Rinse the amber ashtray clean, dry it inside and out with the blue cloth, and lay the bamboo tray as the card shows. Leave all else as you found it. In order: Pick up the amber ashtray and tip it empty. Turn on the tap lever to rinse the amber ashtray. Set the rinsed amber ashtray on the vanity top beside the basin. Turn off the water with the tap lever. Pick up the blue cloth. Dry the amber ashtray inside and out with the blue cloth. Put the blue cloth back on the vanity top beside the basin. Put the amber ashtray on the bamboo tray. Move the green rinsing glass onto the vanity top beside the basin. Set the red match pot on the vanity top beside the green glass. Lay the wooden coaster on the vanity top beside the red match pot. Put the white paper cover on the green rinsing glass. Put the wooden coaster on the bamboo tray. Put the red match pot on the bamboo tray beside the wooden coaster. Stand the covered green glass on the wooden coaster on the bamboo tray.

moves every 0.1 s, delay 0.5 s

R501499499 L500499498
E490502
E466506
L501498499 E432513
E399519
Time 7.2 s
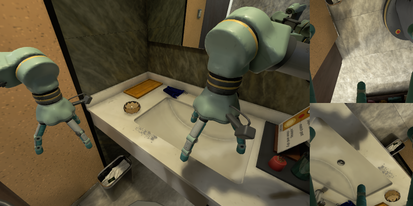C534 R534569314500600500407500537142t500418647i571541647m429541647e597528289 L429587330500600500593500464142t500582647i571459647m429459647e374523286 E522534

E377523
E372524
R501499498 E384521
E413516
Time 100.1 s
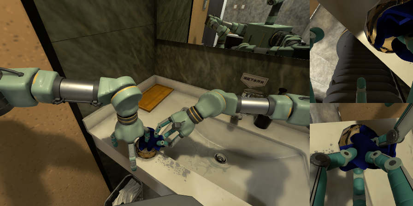C537 R504601337427568492476485596008t500484646i505508647m488500645e611554314 L479604326499600500574501567118t500566647i558466648m442467648e413532305 E490536

R559469505493508495500 L536509530500491500500
R555470504493507495500t500520490i477482481m527491483 L534509528501491500500m499499499
R544475502495506496500t500523487i473480476m531489479 L527507523501493500500
R532481501496504497500t500526484i470478471m534487474 L520504516501495500500
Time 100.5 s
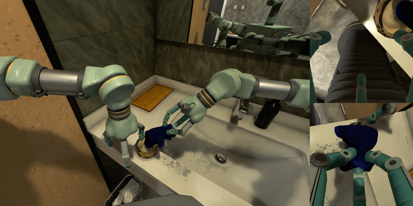C537 R517588339432573493482492598010t500483646i506508647m488500646e618545308 L478598325499600500571501571113t500566647i555468648m444468648e413529304 E490536

R518488500t500525485i471479472m533487475 L511502509500497500500
Rt500526484i470478471m533487474
R502497499t500528482i467477467m536485470
Rt500531479i464475462m539484465
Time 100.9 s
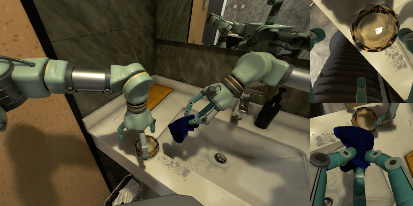C537 R535578341435576493489500599009t500484646i506508647m489501646e625543298 L489601334499600499564501577120t500568647i559466647m441466647e424531309 E490536

Rt500532478i463475460m540483463
hold
hold
hold
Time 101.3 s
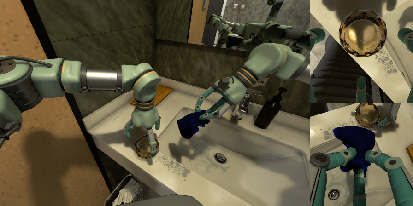C537 R540576341436576493491502600009t500484646i506507647m489500646e627543297 L492602337499600499561501579120t500568647i559466647m441466646e428532310 E490536

hold
L499499499
hold
hold
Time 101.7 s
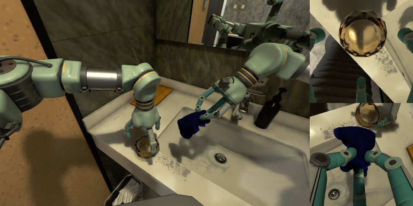C537 R540576341436576493491502600008t500484646i506507647m489500646e627543296 L492602337499600499561501579120t500568647i559466647m441466646e428532310 E490536

hold
hold
hold
hold
